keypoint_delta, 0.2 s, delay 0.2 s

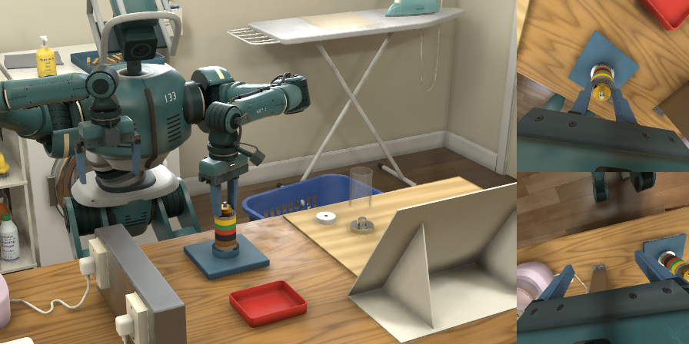R -328 693 1682, 0 100 0, 89 0 45, 110. L -76 768 1666, 0 100 1, -66 0 -75, 38. Base. Camera 902, 0 38 92, 100 0 0

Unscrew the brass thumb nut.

R500500500 L501501499479499547519500456 B500500500
